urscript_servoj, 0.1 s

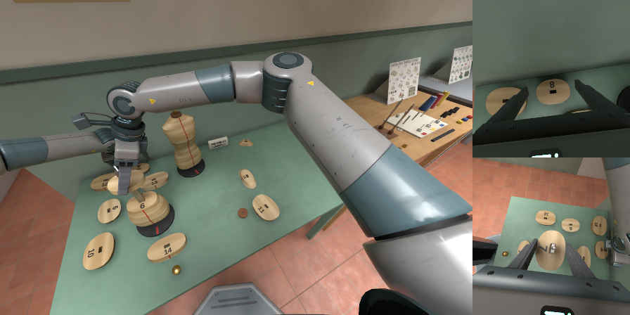R joints 101 -9 -95 86 -70 58 -20, 459 307 271, -16 43 -89, 94 34 0, 71. L joints 90 52 -115 87 -116 52 69, 740 459 66, 42 15 -89, 34 -94 0, 122. Torso joints 701. Base. Camera 137 -4 668, 70 -7 -71, -9 -100 0
servoj([1.7631, -0.1514, -1.6641, 1.4944, -1.2159, 1.0133, -0.3491]) # right
rq_move(113) # right
servoj([1.5704, 0.9135, -2.0079, 1.5133, -2.0329, 0.9027, 1.2047]) # left
rq_move(12) # left
set_torso([0.701])
set_base([0.000, 0.000, 0.0000])

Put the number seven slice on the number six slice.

servoj([1.6690, -0.1607, -1.7542, 1.5028, -1.3067, 0.9261, -0.3426]) # right
rq_move(124) # right
servoj([1.5200, 0.8885, -2.0088, 1.4703, -2.0580, 0.8622, 1.2210]) # left
set_base([0.000, 0.000, 0.0002])
